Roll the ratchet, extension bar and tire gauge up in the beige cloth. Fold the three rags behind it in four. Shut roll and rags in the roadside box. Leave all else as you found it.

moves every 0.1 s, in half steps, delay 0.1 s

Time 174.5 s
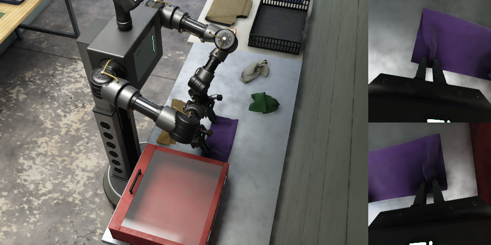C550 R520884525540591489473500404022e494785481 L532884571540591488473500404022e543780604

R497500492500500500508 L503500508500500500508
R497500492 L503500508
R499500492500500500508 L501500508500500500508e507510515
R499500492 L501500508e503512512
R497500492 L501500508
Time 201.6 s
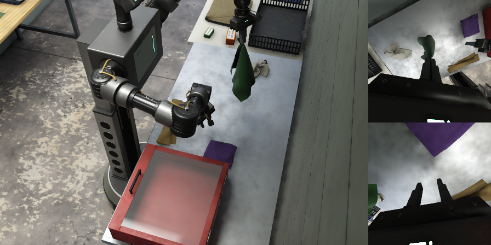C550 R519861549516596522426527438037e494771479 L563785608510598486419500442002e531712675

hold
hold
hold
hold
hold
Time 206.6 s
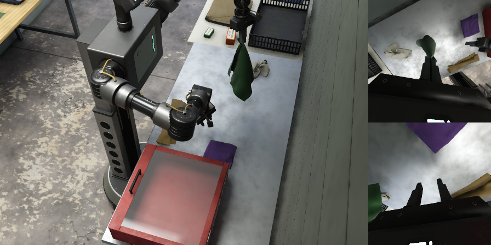C550 R520859551516594530420530447037e492773476 L563785608510598486419500441002e531712675

R507484517525520508500
R508486519525520508500
R510486519525520508500
R510486519526520506500
R510486519528520506503
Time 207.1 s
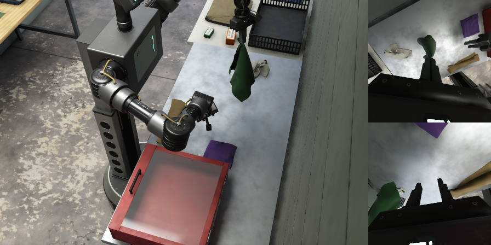C550 R522855555516586548410533471040e487779468 L563785608510598486419500441002e531712675

R510486521527520508500
R512486521525520508500
R514486523526520506500
R514488523526518506500
R514488523527516508500
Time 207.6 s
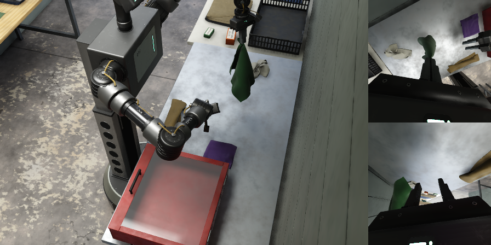C550 R526852561521574563405531496043e481787464 L563785608510598486419500441002e531712675

R514488525529512509500e484532495
R514488527532510507500
R515488529532510507500
R517486532531510509500 L500500500
R517486534531510509500
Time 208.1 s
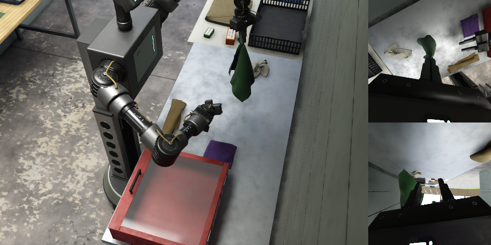C550 R530849568524556579404523513043e477797463 L563785608510598486419500441002e531712675

R519488536532510507500
R519490536532510507500
R521488536532508507500
R521488536532508507500
R521490534530510507500
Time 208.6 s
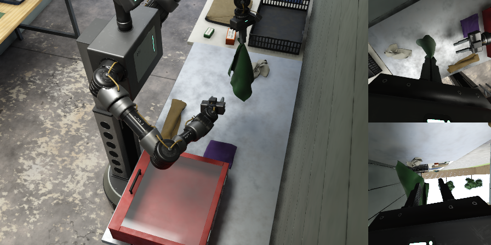C550 R535845577528534590404510526043e475809467 L563785608510598486419500441002e531712675

R519492532526508506500
R514492527522506506500
R510494519516506503500
hold
R502500502
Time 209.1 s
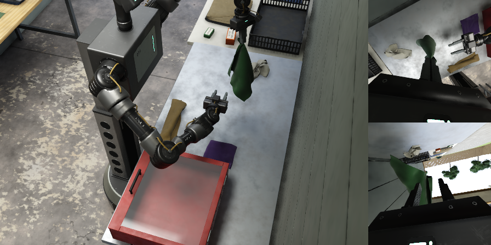C550 R539844584532518593406500533043e473820474 L563785608510598486419500441002e531712675

R500500500500500500500
hold
hold
hold
hold
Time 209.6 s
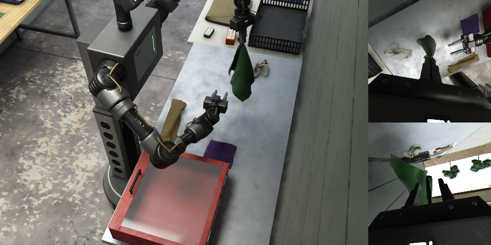C550 R539844584532517593406500533043e473820474 L563785608510598486419500441002e531712675

R498498500
hold
hold
hold
hold
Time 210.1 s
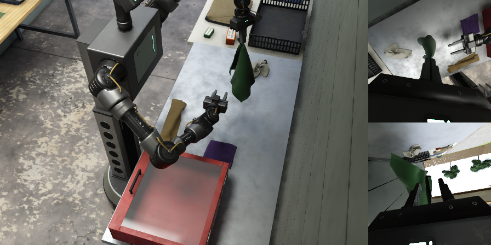C550 R539843584532517593406500533043e473820474 L563785608510598486419500441002e531712675

hold
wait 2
R503496512
R508492525500500500497e517496516
R511488537e524494524
R514488543500500500493e527496531
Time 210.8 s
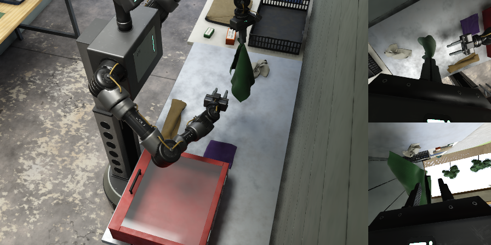C550 R540842588532517593405500533040e475820476 L563785608510598486419500441002e531712675

R516488548
R516486548500500500497
R516486548
R516490548
R516494546
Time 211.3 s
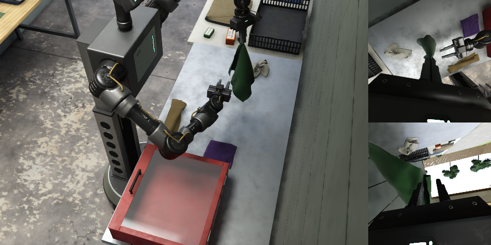C550 R544839600532517593405500533032e482819485 L563785608510598486419500441002e531712675

R517496540
R513496531
R508498523
hold
R500500502
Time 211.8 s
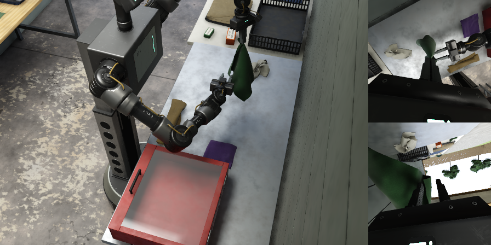C550 R548838609532517593405500533032e487820494 L563785608510598486419500441002e531712675

hold
hold
R504500500
R506500503
R507498507
R507500511
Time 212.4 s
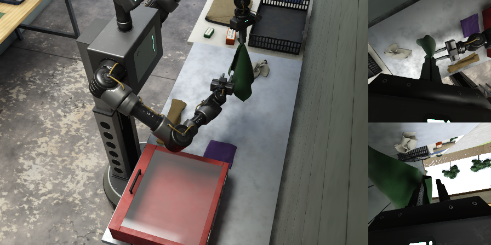C550 R549838609532517593405500533032e487819495 L563785608510598486419500441002e531712675

R507500515
R505500514
R503500512
R503500512
R503500510
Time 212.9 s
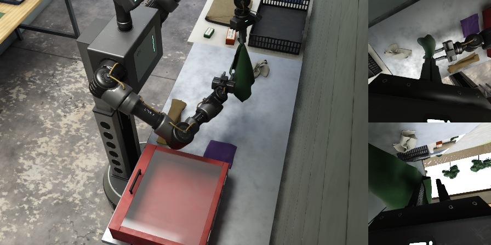C550 R550838612532517593405500533032e488819498 L563785608510598486419500441002e531712675

R501500506
hold
R500500502
hold
hold
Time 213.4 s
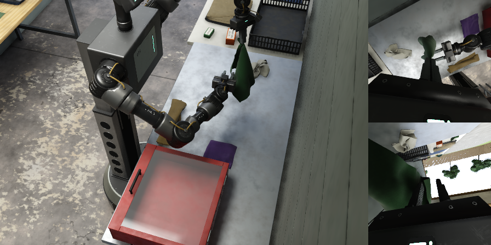C550 R551838614532517593405500533032e489819500 L563785608510598486419500441002e531712675

hold
hold
hold
hold
hold
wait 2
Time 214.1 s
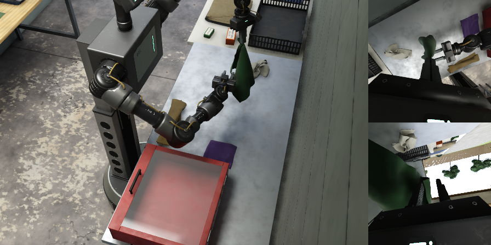C550 R551838614532517593405500533032e489820500 L563785608510598486419500441002e531712675

hold
hold
hold
hold
hold
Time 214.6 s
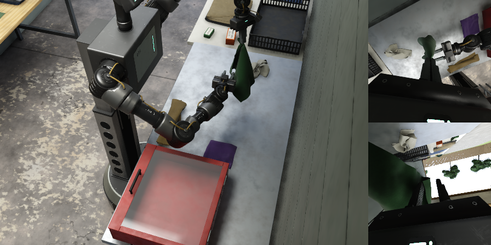C550 R551838614532517593405500533032e489820500 L563785608510598486419500441002e531712675

hold
hold
hold
hold
hold
